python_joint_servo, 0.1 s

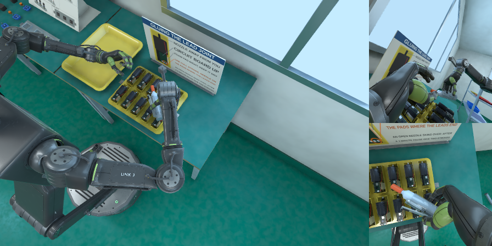R joints 61 61 -56 106 84 -94 86, 423 -258 921, -40 54 -74, 58 -48 -66, 40, tips 16 19 124, 22 73 125, 4 74 126, -13 74 122, -28 69 109. L joints 73 33 -107 81 42 47 93, 483 -37 967, -35 -93 -13, -78 37 -50, 31, tips 15 -24 125, 24 -69 125, 7 -69 125, -10 -41 66, -22 -39 59. Torso joints 393. Base. Camera 145 -580 1797, 30 20 -93, 55 -84 0
right.servo_j([1.070, 1.073, -0.982, 1.848, 1.471, -1.647, 1.493])
right.gripper.move(0.040)
right.move_thumb(0.016, 0.019, 0.124)
right.move_index(0.022, 0.073, 0.125)
right.move_middle(0.004, 0.074, 0.126)
right.move_ring(-0.013, 0.074, 0.122)
right.move_little(-0.028, 0.069, 0.109)
left.servo_j([1.277, 0.574, -1.862, 1.409, 0.740, 0.814, 1.629])
left.gripper.move(0.031)
left.move_thumb(0.015, -0.024, 0.125)
left.move_index(0.024, -0.069, 0.125)
left.move_middle(0.007, -0.069, 0.125)
left.move_ring(-0.010, -0.041, 0.066)
left.move_little(-0.022, -0.039, 0.059)
torso.move(0.393)
base.move(0.000, 0.000, 0.000)

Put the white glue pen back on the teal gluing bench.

right.servo_j([1.064, 1.138, -1.008, 1.944, 1.314, -1.663, 1.647])
right.gripper.move(0.025)
right.move_thumb(0.016, 0.036, 0.121)
right.move_index(0.022, 0.062, 0.123)
right.move_middle(0.004, 0.069, 0.124)
right.move_ring(-0.013, 0.073, 0.122)
left.servo_j([1.292, 0.595, -1.870, 1.405, 0.728, 0.834, 1.655])
left.move_index(0.023, -0.069, 0.125)
left.move_ring(-0.010, -0.041, 0.065)
left.move_little(-0.021, -0.039, 0.059)
